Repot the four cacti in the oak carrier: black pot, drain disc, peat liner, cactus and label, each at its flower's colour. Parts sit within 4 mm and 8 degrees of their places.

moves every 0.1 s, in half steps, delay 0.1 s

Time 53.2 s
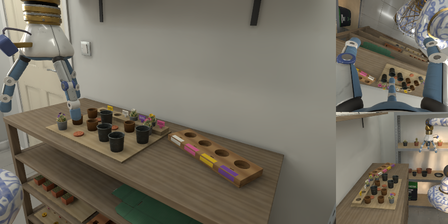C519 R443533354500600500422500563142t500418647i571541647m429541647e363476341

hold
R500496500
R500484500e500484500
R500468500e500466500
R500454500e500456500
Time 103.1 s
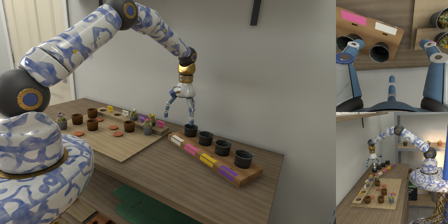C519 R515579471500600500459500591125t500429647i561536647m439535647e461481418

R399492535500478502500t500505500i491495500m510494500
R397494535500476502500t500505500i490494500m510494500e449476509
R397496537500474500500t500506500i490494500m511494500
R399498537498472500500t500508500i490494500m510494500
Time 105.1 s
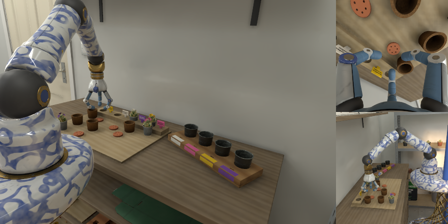C519 R416590506500600500405500532046t500468635i526516633m474515633e421486436

R500512500500500500500
R500504500i501500500
hold
hold
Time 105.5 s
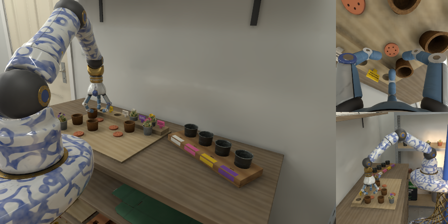C519 R415592506500600500405500532049t500467634i528516634m472516634e421487437

hold
R501514496500504500500
R501530492500506500500
R501542492
R501542496502502500500
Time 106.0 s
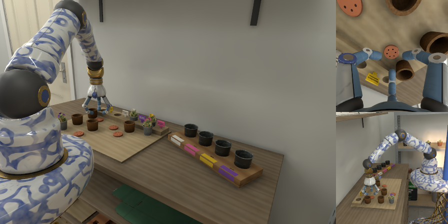C519 R415597505500600500406500534049t500467634i528516634m472516634e420489438

R502536498
R500524500
R500514500
hold
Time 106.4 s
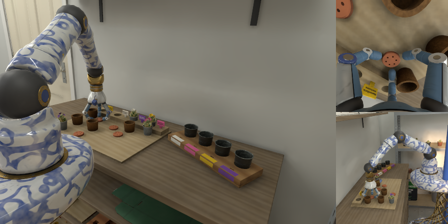C519 R416603505500600500406500535049t500467634i528516634m472516634e420491440

hold
Rt500503499i498499499m502499499
Rt500505499i496498499m504498499
hold
Ri497498499m503498499
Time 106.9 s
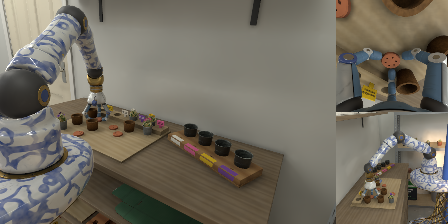C519 R416604505500600500406500535044t500471633i526515633m474515633e420491440

Ri495497499m505497499
Rt500503500i495497500
Rt500506500m504497500
Rt500501499i499500500m500499500
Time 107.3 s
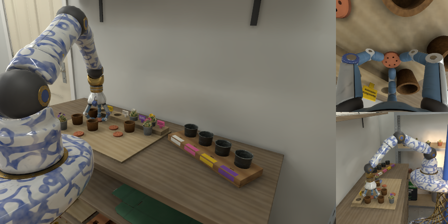C519 R416604505500600500406500535037t500472633i522513633m478513633e420491440

Rt500503498i497498498m503498498
Rt500504497i495496496m505496496
hold
Ri495497497m505497497
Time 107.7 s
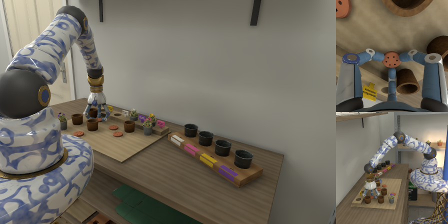C519 R416604505500600500406500535037t500473633i522513633m478513633e420491440

hold
hold
R500484500
R504464499
R515442495500502500500
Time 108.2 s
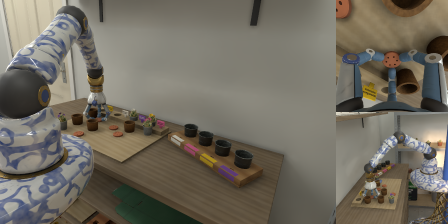C519 R416601505500600500406500535037t500473633i522513633m478513633e421489438

R530428488500504500500
R553428480498508500500
R573440475498512500500
R588456470500516500500
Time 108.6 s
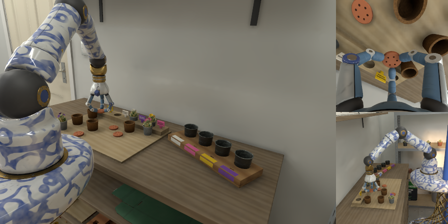C519 R424587502500600500408500539037t500473633i522513633m478513633e426480432

R599470464500520500500
R605482463498522500500
R607492462498524500500
R605496463500526500500
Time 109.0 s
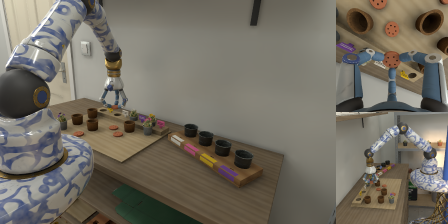C519 R445582495500600500414499552037t500473633i522513633m478513633e435475426

R605498463500528498500
R605500465498528498500
R605500465498528500500
R605500463500528500500
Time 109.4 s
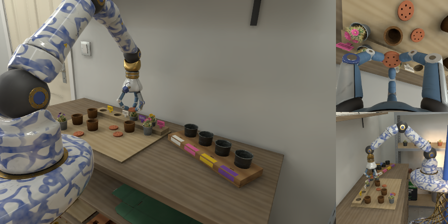C519 R467582487500600500427500568037t500473633i522513633m478513633e443475422

R605500461500530498500e535506492
R605500463500530498500e537512493
R605500465500528500500e541516493
R607500464500526500500
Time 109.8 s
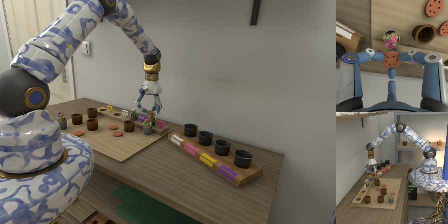C519 R490582479500600500443500582037t500473633i522513633m478513633e452478420

R607500462500524498500
R605500463500522498500
R603502463502522500500
R594504467502518500500
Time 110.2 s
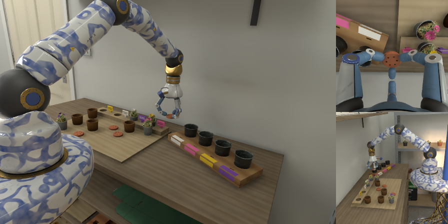C519 R512582471500600500458500591037t500473633i522513633m478513633e463484419

R581506473500512498500
R556508482500508498500
R534508488
R517504495500502500500
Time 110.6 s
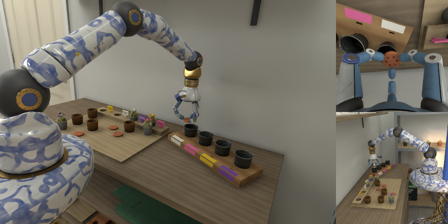C519 R527584466500600500466500594037t500473633i522513633m478513633e470490417

hold
R502502500
hold
Rt500504498m506498498
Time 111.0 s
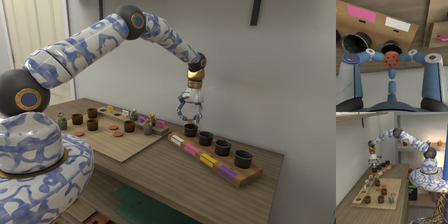C519 R529584466500600500466500594037t500473633i522513633m478513633e471491417

hold
hold
R500512500
R502526500
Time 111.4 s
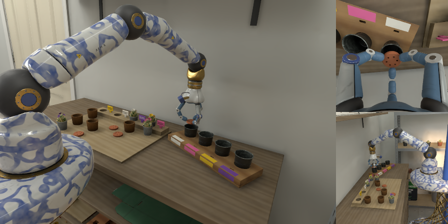C519 R529584466500600500466500594037t500473633i522513633m478514633e471491418

R502530500
R500524500t500503499i496497498m504498498
R498514500t500501499i499499499m501499499
Rt500499500i501500500m499500500
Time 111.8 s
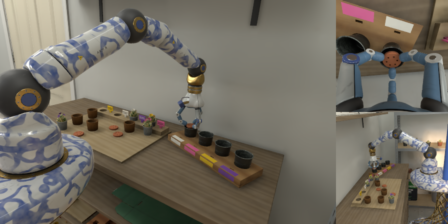C519 R529590466500600500466500594037t500473633i523513633m478513633e472493418

Rt500499500i501501500m499501500
Rt500498500i502502500m498502500
Rt500497500i503502500m497502500
Rt500494501i506504501m493504501
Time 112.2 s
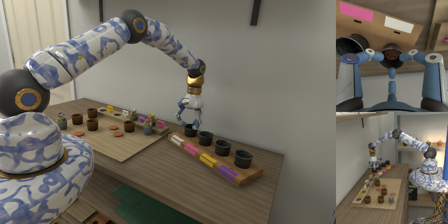C519 R529590466500600500466500594039t500471633i524514632m477514632e472493418

Rt500494502m493503502
Rt500495502i506503502m493503502
hold
Rm496502501
